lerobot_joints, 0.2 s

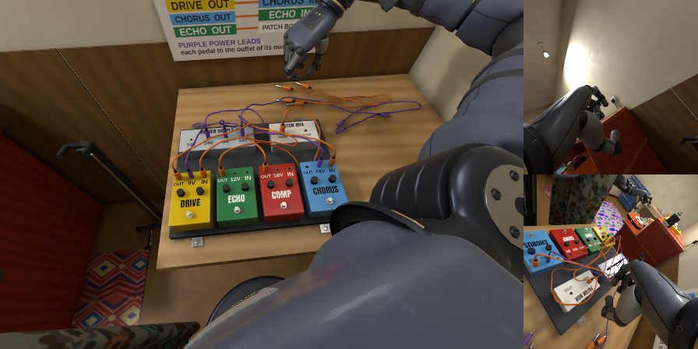R joints 110 81 -105 91 -49 85 104, 441 -402 188, 0 3 -100, 7 100 3, 10, tips 17 29 107, 17 65 108, 6 44 74, -10 40 66, -21 39 60. L joints -1 65 -13 139 153 49 -98, 521 285 228, 86 0 -50, -50 0 -86, 33, tips 15 -13 110, 15 -80 110, 7 -43 74, -10 -40 66, -21 -39 60. Torso joints 655. Base. Head -36 58. Camera 106 -41 532, 43 -31 -85, -59 -81 0
{"right_j1.pos": 110.1, "right_j2.pos": 80.6, "right_j3.pos": -105.5, "right_j4.pos": 91.0, "right_j5.pos": -49.2, "right_j6.pos": 84.7, "right_j7.pos": 103.6, "right_grip.pos": 11, "right_thumb_x.pos": 17.2, "right_thumb_y.pos": 29.2, "right_thumb_z.pos": 106.5, "right_index_x.pos": 17.5, "right_index_y.pos": 65.0, "right_index_z.pos": 107.6, "right_middle_x.pos": 6.4, "right_middle_y.pos": 43.6, "right_middle_z.pos": 74.1, "right_ring_x.pos": -9.8, "right_ring_y.pos": 40.2, "right_ring_z.pos": 66.1, "right_little_x.pos": -21.1, "right_little_y.pos": 39.4, "right_little_z.pos": 59.5, "left_j1.pos": -1.2, "left_j2.pos": 64.6, "left_j3.pos": -13.0, "left_j4.pos": 139.2, "left_j5.pos": 152.7, "left_j6.pos": 48.8, "left_j7.pos": -97.7, "left_grip.pos": 35, "left_thumb_x.pos": 14.9, "left_thumb_y.pos": -13.2, "left_thumb_z.pos": 109.7, "left_index_x.pos": 15.2, "left_index_y.pos": -80.1, "left_index_z.pos": 110.4, "left_middle_x.pos": 6.6, "left_middle_y.pos": -43.1, "left_middle_z.pos": 74.0, "left_ring_x.pos": -9.9, "left_ring_y.pos": -40.3, "left_ring_z.pos": 66.2, "left_little_x.pos": -21.5, "left_little_y.pos": -38.9, "left_little_z.pos": 59.7, "t1.pos": 655.0, "forward.pos": 0.0, "left.pos": 0.0, "turn_left.pos": 0.0, "pan.pos": -36.1, "tilt.pos": 58.2}

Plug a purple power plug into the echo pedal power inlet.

{"right_j1.pos": 110.3, "right_j2.pos": 83.5, "right_j3.pos": -105.2, "right_j4.pos": 90.0, "right_j5.pos": -50.5, "right_j6.pos": 84.7, "right_j7.pos": 109.5, "right_grip.pos": 11, "right_thumb_x.pos": 17.2, "right_thumb_y.pos": 29.2, "right_thumb_z.pos": 106.9, "right_index_x.pos": 17.7, "right_index_y.pos": 64.9, "right_index_z.pos": 108.2, "right_middle_x.pos": 6.4, "right_middle_y.pos": 43.6, "right_middle_z.pos": 74.2, "right_ring_x.pos": -9.9, "right_ring_y.pos": 40.6, "right_ring_z.pos": 66.1, "right_little_x.pos": -20.8, "right_little_y.pos": 39.3, "right_little_z.pos": 60.3, "left_j1.pos": -1.2, "left_j2.pos": 64.6, "left_j3.pos": -13.0, "left_j4.pos": 139.2, "left_j5.pos": 152.7, "left_j6.pos": 48.8, "left_j7.pos": -97.7, "left_grip.pos": 35, "left_thumb_x.pos": 15.0, "left_thumb_y.pos": -13.3, "left_thumb_z.pos": 109.8, "left_index_x.pos": 14.7, "left_index_y.pos": -80.7, "left_index_z.pos": 110.2, "left_middle_x.pos": 6.6, "left_middle_y.pos": -43.1, "left_middle_z.pos": 74.1, "left_ring_x.pos": -10.0, "left_ring_y.pos": -40.2, "left_ring_z.pos": 65.7, "left_little_x.pos": -21.4, "left_little_y.pos": -39.1, "left_little_z.pos": 59.8, "t1.pos": 655.0, "forward.pos": 0.0, "left.pos": 0.0, "turn_left.pos": 0.0, "pan.pos": -36.0, "tilt.pos": 58.1}
